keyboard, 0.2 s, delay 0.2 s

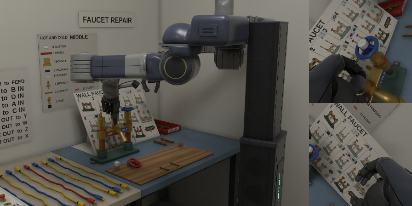R -15 289 1709, 0 100 0, -88 0 47, 30, tips 15 24 124, 24 69 125, 7 69 125, -10 40 66, -22 39 60. L -172 395 1543, 0 100 0, 13 0 -99, 30, tips 15 -24 124, 24 -69 125, 7 -69 125, -9 -42 56, -22 -41 51. Base. Camera 1380, 0 20 98, 100 0 0

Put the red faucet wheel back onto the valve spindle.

R> x1 L> q19 z9 ring 0 0 2 little 0 0 1
